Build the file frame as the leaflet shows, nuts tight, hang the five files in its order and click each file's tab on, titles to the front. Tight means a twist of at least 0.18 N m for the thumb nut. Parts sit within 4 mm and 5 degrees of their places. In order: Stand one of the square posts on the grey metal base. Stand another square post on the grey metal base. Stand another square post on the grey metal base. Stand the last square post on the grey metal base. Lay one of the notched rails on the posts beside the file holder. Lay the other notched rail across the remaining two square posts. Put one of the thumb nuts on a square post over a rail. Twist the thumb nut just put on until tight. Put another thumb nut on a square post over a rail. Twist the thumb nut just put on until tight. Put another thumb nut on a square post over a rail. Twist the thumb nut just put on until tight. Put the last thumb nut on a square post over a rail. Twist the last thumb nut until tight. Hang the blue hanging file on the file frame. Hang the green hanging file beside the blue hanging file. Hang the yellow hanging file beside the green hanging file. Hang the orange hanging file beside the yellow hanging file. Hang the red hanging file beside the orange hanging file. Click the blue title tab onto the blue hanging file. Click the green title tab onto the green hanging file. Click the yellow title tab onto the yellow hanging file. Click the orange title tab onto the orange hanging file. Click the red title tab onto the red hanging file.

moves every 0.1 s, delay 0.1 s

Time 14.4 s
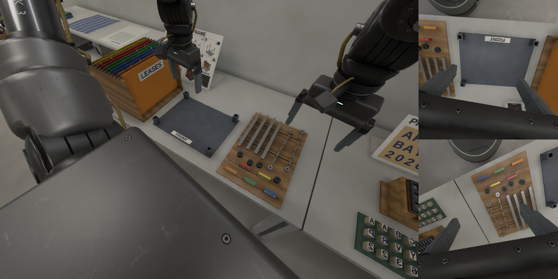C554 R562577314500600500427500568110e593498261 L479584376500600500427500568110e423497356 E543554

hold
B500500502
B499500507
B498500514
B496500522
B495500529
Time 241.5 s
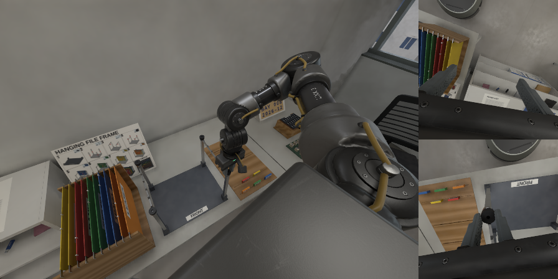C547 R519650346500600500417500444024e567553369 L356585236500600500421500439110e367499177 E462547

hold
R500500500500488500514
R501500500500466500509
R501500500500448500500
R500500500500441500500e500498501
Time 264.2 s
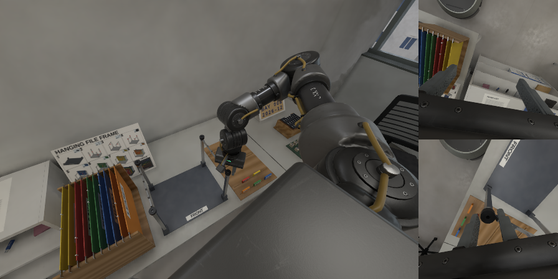C547 R519650346500600500400500510033e567552369 L356585236500600500421500439110e367499177 E462547

R500499500500485500500
hold
hold
hold
R500500500500522500481
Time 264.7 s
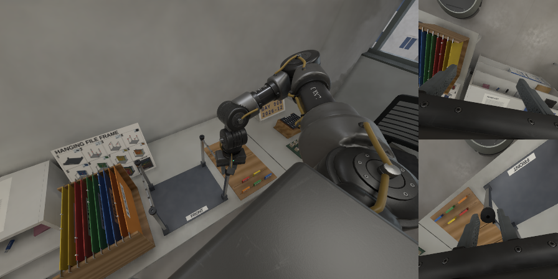C547 R519650346500600500401500489033e567552369 L356585236500600500421500439110e367499177 E462547

R500500500500544500500
R501500500500556500500e500498500
R501500500500556500500
R500500499500556500500
R500500499500556500500
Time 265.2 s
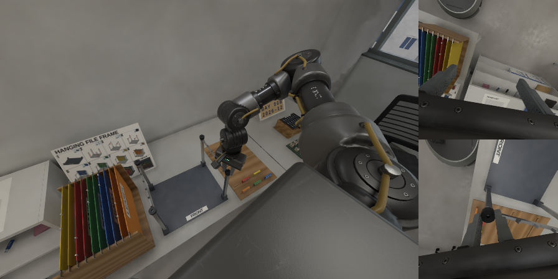C547 R519650346500600500427500569024e567552369 L356585236500600500421500439110e367499177 E462547

R500500500500556500500
R500500500500556500500e499498500
R500500500500556500500
R500500500500557500500
R499500500500557500500
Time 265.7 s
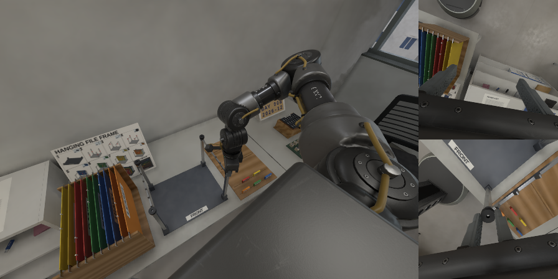C547 R519650346500600500527500596024e568552369 L356585236500600500421500439110e367499177 E462547

R500500500500556500500e500499500
R500500500501556500500
R500501500501557500500
R500500500500556500500
R500500501500557500500e500499500
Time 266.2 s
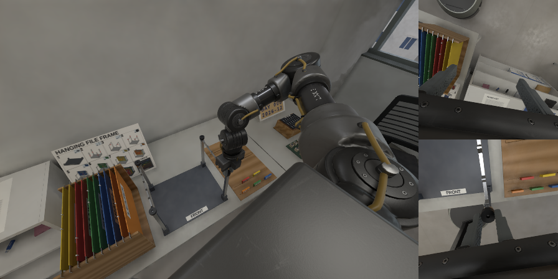C547 R519651346500600500591500541024e568553369 L356586236500600500421500439110e366500177 E462547

R500500501500557500500
R500500501500557500500
R500500501500558499500
R500500501500554499500e497498501
R500500500500493500500
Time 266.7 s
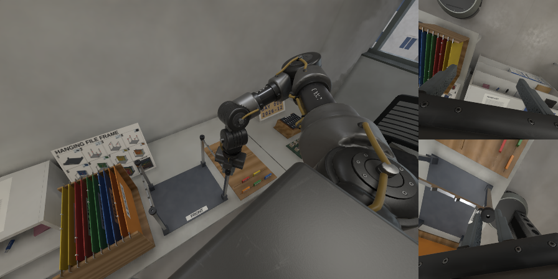C547 R519650346500600500586500448024e568553369 L356585236500600500421500439110e367499177 E462547

hold
hold
hold
hold
R500500500500499500514
R500500500500499500512
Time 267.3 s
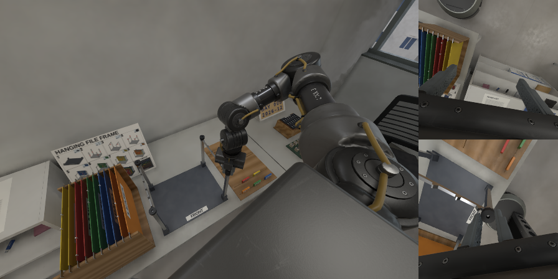C547 R519650346500600500595500470024e568553369 L356585236500600500421500439110e366499177 E462547

hold
hold
hold
hold
R500486500
R502472502500502500488
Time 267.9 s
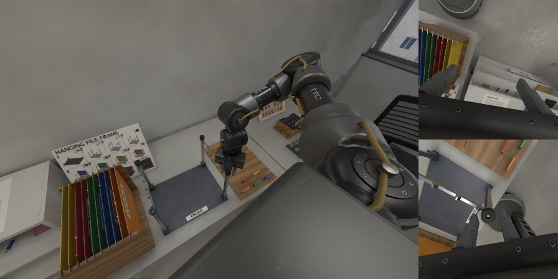C547 R519650346500600500595500470036e568552369 L356585236500600500421500439110e366499177 E462547

R511463512500508500500
R521466523500515500500
R531476534500521500500
R537488540500524500500
R539495544500526500500
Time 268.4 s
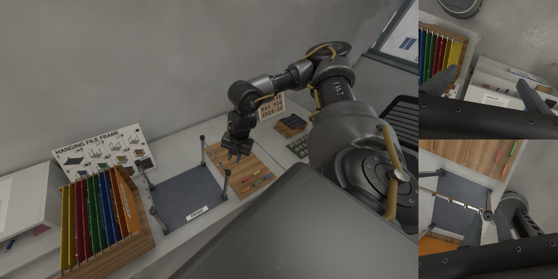C547 R530635358499600500584501446024e587545363 L356585236500600500421500439110e366499177 E462547

R537495544500526500500
R531496537500523499500
R524497527500517499500
R513498515501510499500
R505499506
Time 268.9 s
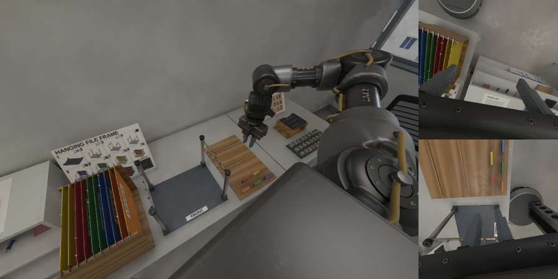C547 R544633374499600500562500421024e599547356 L356585236500600500421500439110e366499177 E462547

hold
hold
B500500499
B503500489
B507500472
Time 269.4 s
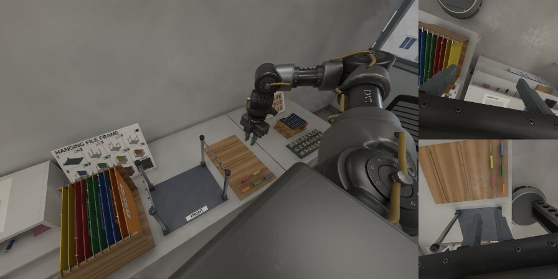C547 R545633375500600500560500420024e599547356 L356585236500600500421500439110e366499177 E462547

R501500501 L500500502 B511500456
R502501502 B512499453
B510500462
R500501501 B505500481
hold
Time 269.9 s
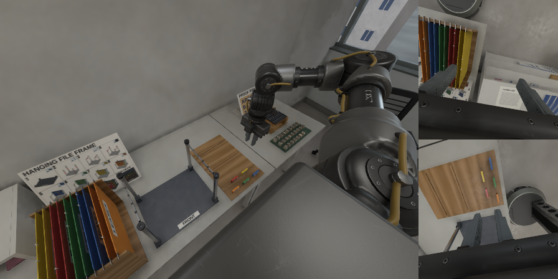C547 R545634374500600500560500420024e599546354 L356585236500600499421500439110e366499175 E462547

R498497495
L499500494
hold
hold
hold
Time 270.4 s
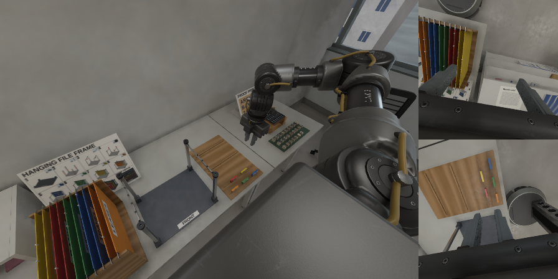C547 R545633375500600501560500420024e599547356 L356585236500600500421500439110e367499177 E462547

hold
hold
R500498498
hold
E507503
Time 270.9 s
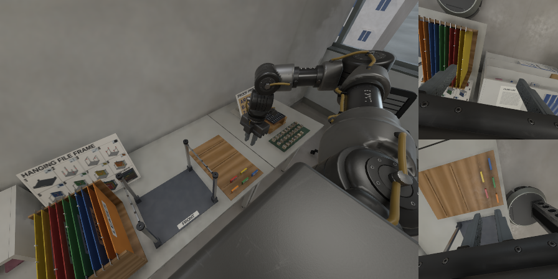C547 R545633375500600501560500420024e599547356 L356585236500600500421500439110e367499178 E462547

R500501501 E529514
E560528
E586540
E593543
E577536
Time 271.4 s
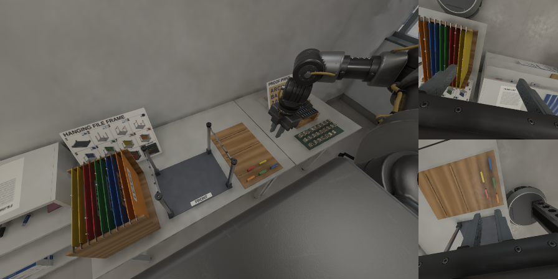C556 R589631354500600500531500405024e634544318 L365583286500600500405500468110e356497226 E481556

hold
hold
hold
hold
hold
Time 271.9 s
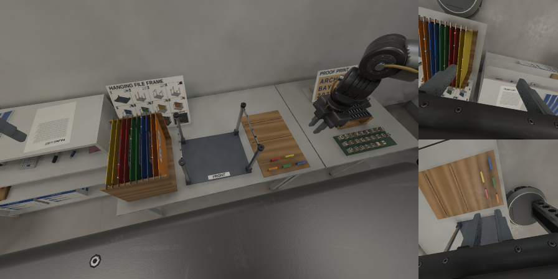C559 R602630343500600500520500402024e642543303 L372582301500600500402500479110e355496244 E488559

hold
hold
hold
L499500499
L496500498501500500500
L492501495
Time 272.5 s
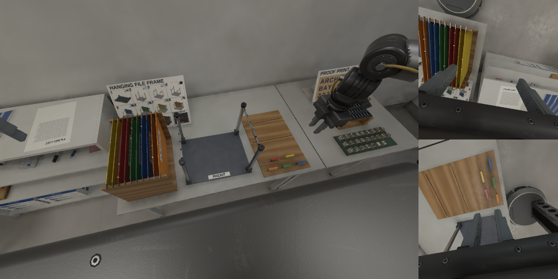C559 R602630343500600500520500402024e642543303 L371582301500600500402500480110e355496243 E488559

L489503493502501499500e495505486
L487504491503502498500e494506482
L485505490504502498500e492509478
L484507488504502498500e490513476
L484510487504502498500e489516475
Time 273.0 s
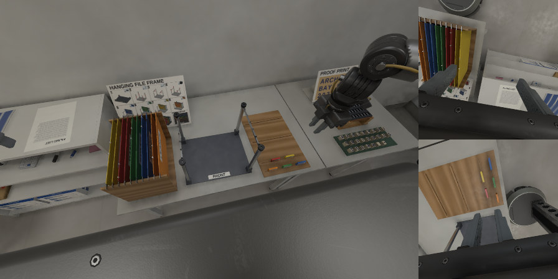C559 R602630343500600500520500402024e643543303 L365584297503600506402504482110e351501233 E488559

L485513486505503497500e489520473
L486517486505505497500e488525472
L488521486506507496500e489529473
L492525488506508496500e489532474
L497529490507509495500e489538476
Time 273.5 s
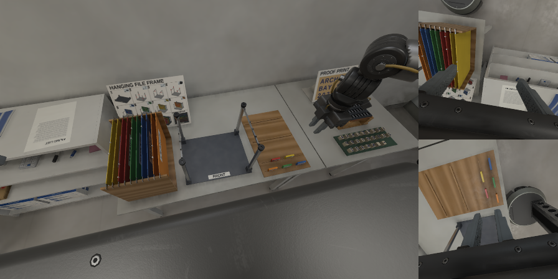C559 R602630343500600500520500402024e643543303 L358595290512598516401513494110e345514220 E488559

L503533494507511495500
L509534499507513495500
L517537504508516494500e491549492
L524538510509518494500e492552498
L532537516510520495500e493553508
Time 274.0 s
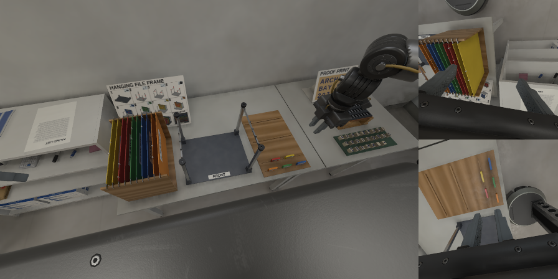C559 R602630343500600500520500402024e643543303 L366613291527593524405522523110e341537214 E488559

L539536520510523496500e495553516
L546532526511526497500e498550526
L551528530512528498500e501546533
L555523532513530500500e503539540
L560519532514532501500e506534547
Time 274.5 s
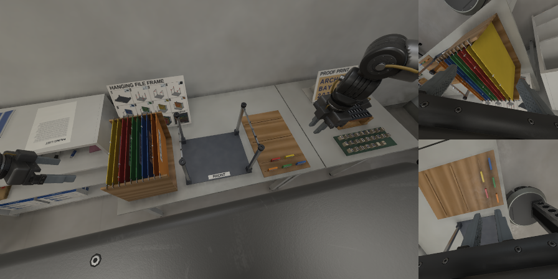C559 R602630343500600500520500402024e643543303 L388627303542587526425517564110e340562228 E488559

L560513532515533503500e509526554
L559508530515534505500e511517556
L558505528515536507500e514509561
L555501525515536509500e517500563
L549499522515535511500e519492561
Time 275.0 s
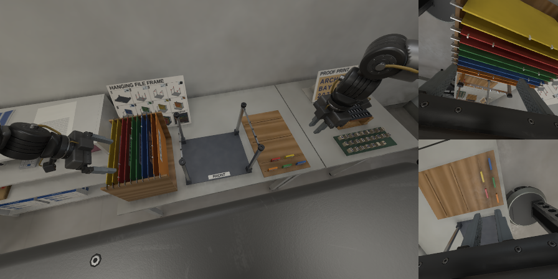C559 R602630343500600500520500402024e643543303 L417632318548586520476491597110e346570257 E488559

L544498519515535512500e521483559
L537497517515535514500e523477556
L529496515514534516500e524473551
L521495514514533517500e526467547
L515495513513531518500e527465542
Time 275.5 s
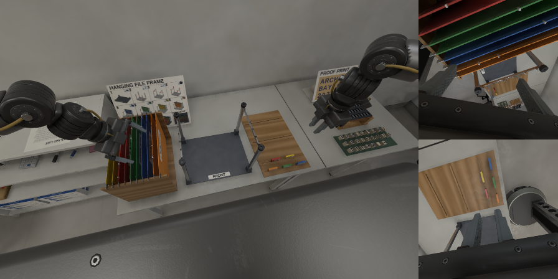C559 R602630343500600500520500402024e642543303 L435630327536592517541469586110e358558285 E488559

L508495513512528518500e527462536
L502493513511526518500e528461531
L497492513510524518500e526460525
L493491512509522518500e526463521
L491491512508520517500e525466517
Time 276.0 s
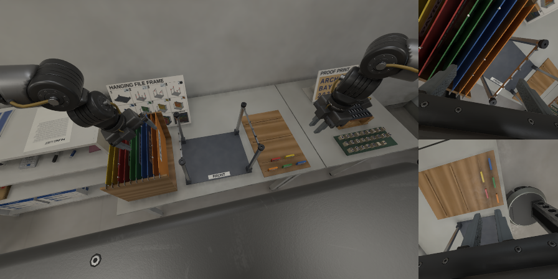C559 R602630343500600500520500402024e642543303 L435626334512596524585477548110e372539299 E488559

L489490512507517516500e522469513
L488490512506515515500e520472510
L489490510505512513500e519474508
L490491508504510511500e517478506
L491492507503508509500e514482504
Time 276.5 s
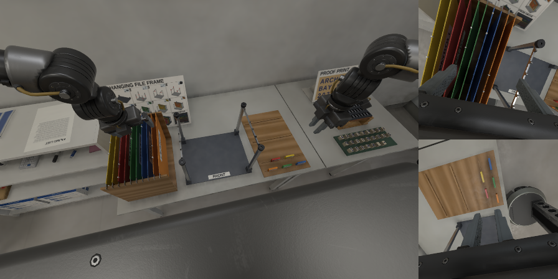C559 R602630343500600500520500402024e642543303 L430622339497595531596494527110e381525304 E488559

L493495505502506507500e511488503
L495496503501503504500
hold
hold
L500500500
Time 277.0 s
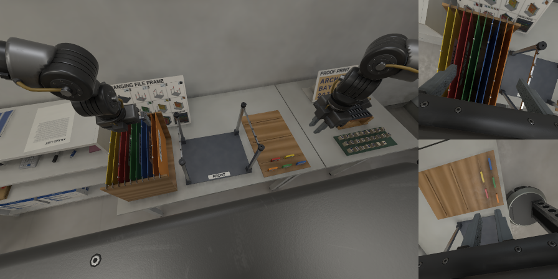C559 R602630343500600500520500402024e643543303 L428620340493594533598500521110e384522304 E488559

hold
hold
L500510500500500500460
L500521500500500500460
L500533500500500500460
L500538500500500500460
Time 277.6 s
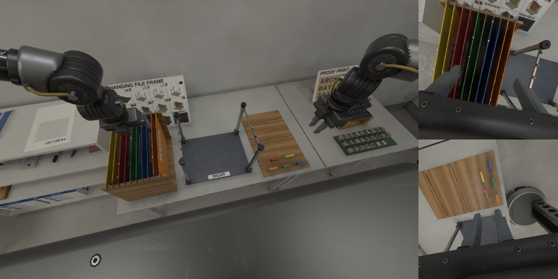C559 R602630343500600500520500402024e642543303 L428627341493594533598500521083e384528306 E488559

L500539500500500500460
L500533500501500500463e503526506
L500527499e504519505
L500523499e502517503
L500513500
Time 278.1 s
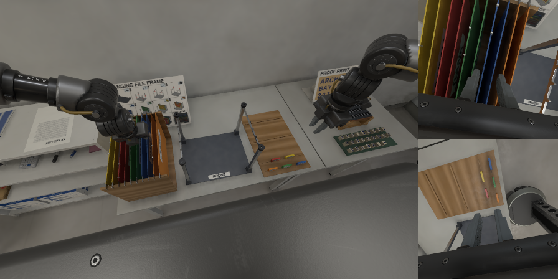C559 R602630343500600500520500402024e642543303 L429644341493594534598500522031e386540309 E488559

hold
L499500500500500500500
hold
hold
L501508500
L501516501
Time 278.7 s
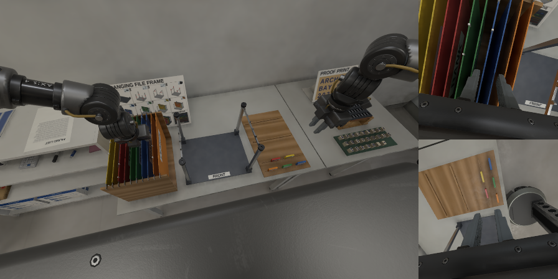C559 R602630343500600500520500402024e642543303 L428645341493594534598500521031e386542309 E488559

L501519500
L500514500e497517499
L500509499e496515497
Le494511497
L500501500
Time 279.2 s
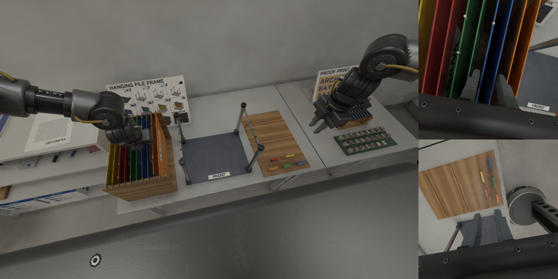C559 R602630343500600500520500402024e642543303 L429653341493594533598500521031e385550309 E488559

hold
hold
L501500500500500500469
hold
hold
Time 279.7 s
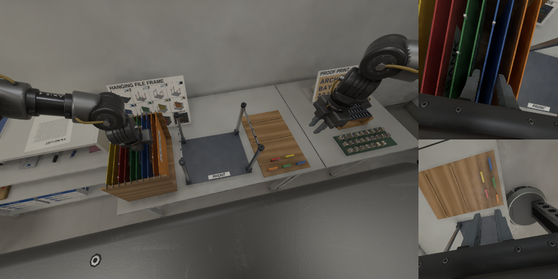C559 R602630343500600500520500402024e642543303 L429653341493594533598500521025e385551309 E488559

hold
hold
hold
L499491500
L499481500
L500468500
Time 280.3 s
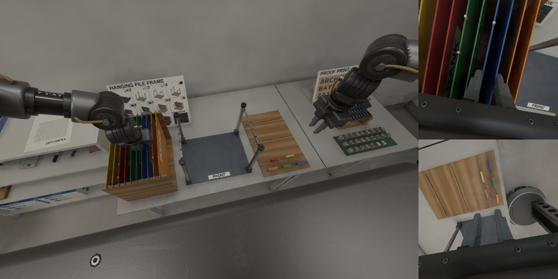C559 R602630343500600500520500402024e643543303 L429650341493594533598500522024e384548308 E488559

L501459499
L500450500
L500445500
L500443500e498453490
L500443500e500453488
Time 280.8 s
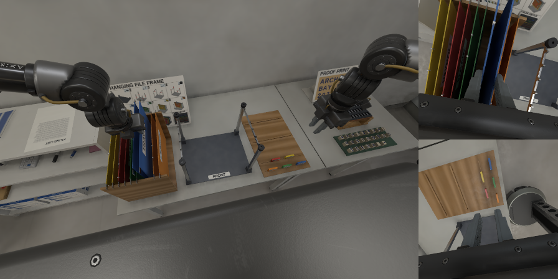C559 R602630343500600500520500402024e642543303 L429622341493594534598500521024e383529306 E488559

L500443501e499454485
L500442500e499457483
L500441500e499458481
L501443500500501500500e500461480
L505445503499504500500e507459480
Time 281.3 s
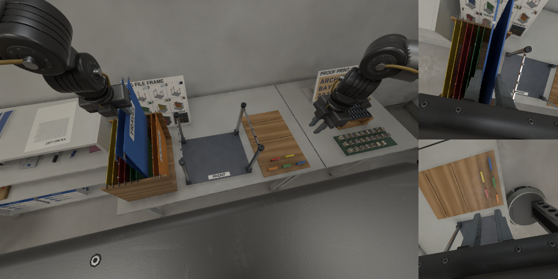C559 R602630343500600500520500402024e642543303 L429596341493594534598500521024e382507297 E488559

L513452507498508501500e514460483
L528469513497517501500e523475498
L542486519496525501500e528491512
L549498523495530501500e530503522
L550501524496531500500e530509524
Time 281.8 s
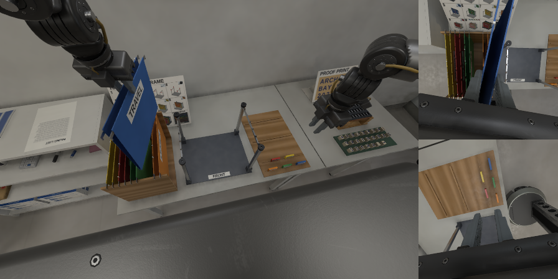C559 R602630343500600500520500402024e642543303 L447582349503596527598502482024e393497297 E488559

L550500523497531500500
L549500521498530499500
L549499520498531499500
L549499521499531498500
L549500522501530497500
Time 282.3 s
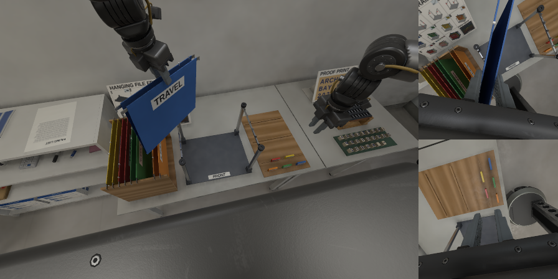C559 R602630343500600500520500402024e643543303 L470582359515597519578500438024e411501308 E488559

L549501522501530497500
L549500522502531496500
L549499521503531496500
L548503521504530495500
L544510519504527495500
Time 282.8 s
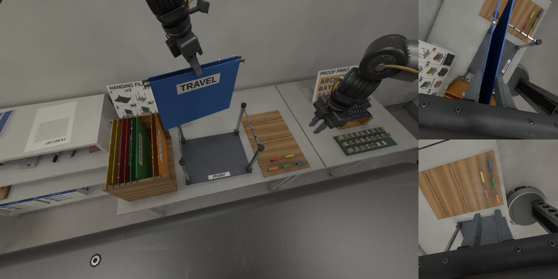C559 R602630343500600500520500402024e642543303 L495583369529595509535498406024e433506313 E488559

L530528513503518497500
L513545507502509499500
L502556502
L497558500
L497558499
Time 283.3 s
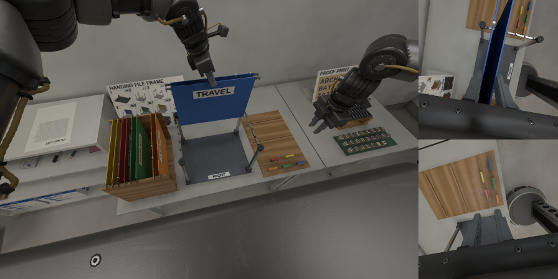C559 R602630343500600500520500402024e642543303 L503604373533594506518500402024e441522319 E488559

L499556499
L501558499
L500556499
L500555499
L499552500
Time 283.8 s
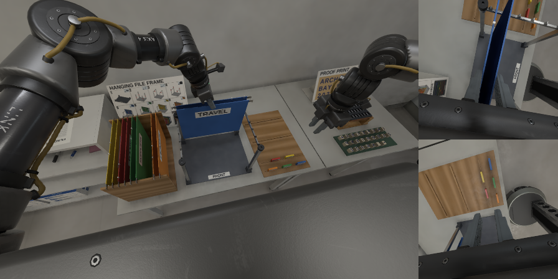C559 R602630343500600500520500402024e642543303 L503633373533594506519500402024e443542322 E488559

L499541500e506538500
L499529499
L499516499
hold
hold
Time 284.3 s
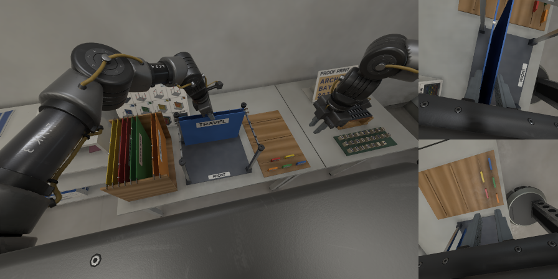C559 R602630343500600500520500402024e642543303 L503647373533594507519500402024e445554322 E488559

L500499499
hold
L500500500
L500502500
L500504499500500499500
L500504499
L499504500
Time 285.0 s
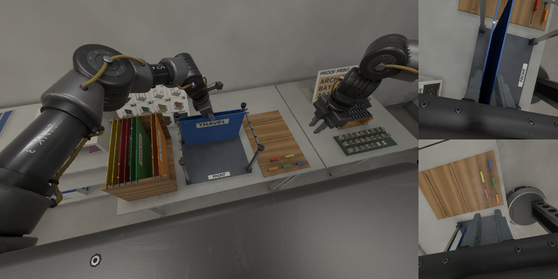C559 R602630343500600500520500402024e642543303 L503648373534594507519500402024e444555322 E488559

L499505500
L500505500
L500505500
L500503500
hold
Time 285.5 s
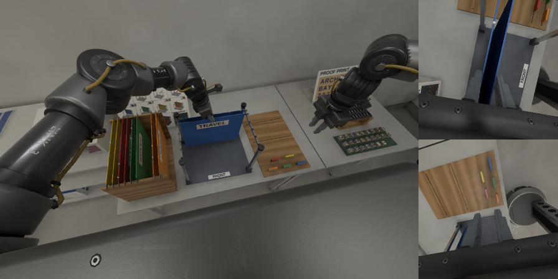C559 R602630343500600500520500402024e642543303 L503650373534594507519500402024e445556322 E488559

L500500500
hold
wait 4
L500500500500500500515
L500500500500500500507
hold
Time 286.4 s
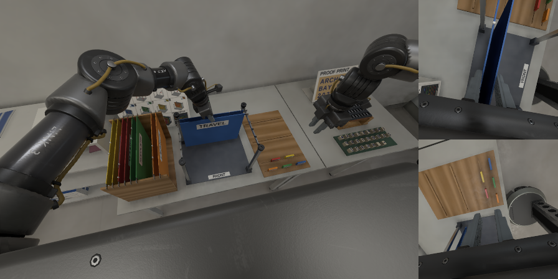C559 R602630343500600500520500402024e642543303 L503650373534594507519500402024e446556322 E488559

hold
hold
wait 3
L499493499
L499487499
L499479500
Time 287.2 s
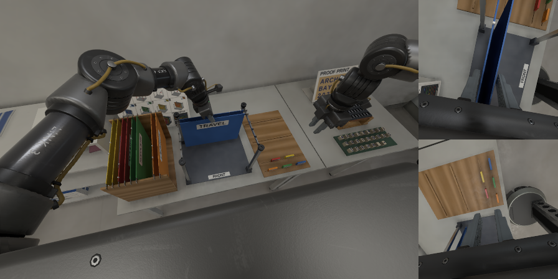C559 R602630343500600500520500402024e642543303 L503649373534594507519500402031e444554322 E488559

L499474499
L493465497499497501500
L485461494498492502500
L469472488498484503500
L456490481497477503500
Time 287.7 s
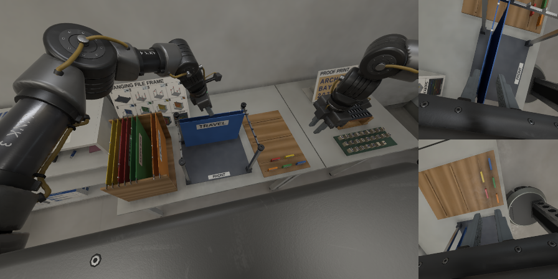C559 R602630343500600500520500402024e642543303 L498633371532595508526500404031e434541322 E488559

L448500478497473503500
L446502478497472504500
L447503478498471504500
L449503478499472503500
L449503478499472502500
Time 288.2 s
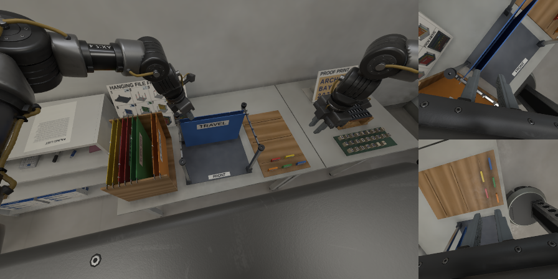C559 R602630343500600500520500402024e643543303 L473633361520596517568499427031e410540319 E488559

L448503478500472502500e459497486
L447503478501471501500e462497485
L447502479501472501500
L447502478502472501500
L448503478503472500500
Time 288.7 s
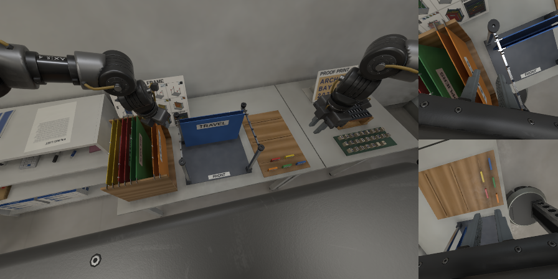C559 R602630343500600500520500402024e643543303 L444634349506596526596502473031e389540311 E488559

L449503478504472500500
L448504479504472499500
L455510481504476499500e473507481
L464518485503481499500e480512486
L479525490502488500500e490518493
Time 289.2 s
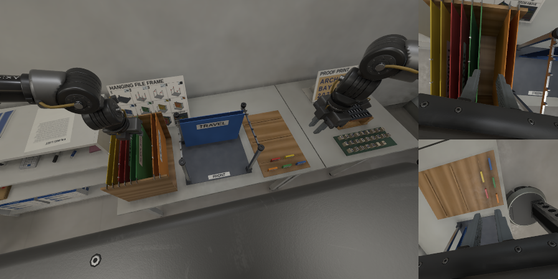C559 R602630343500600500520500402024e643543303 L422637340495594533599500513031e373543301 E488559

L490525496e495520497
L498516499e499513500
L500506500500500500500e500504500
Le501498501
hold
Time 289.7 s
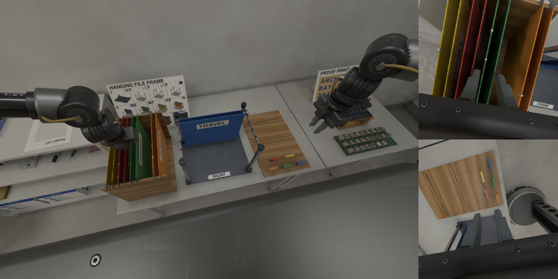C559 R602630343500600500520500402024e642543303 L418645338493594533598500521031e372548300 E488559

hold
L501509500
L501517500
L501519500
L500514500
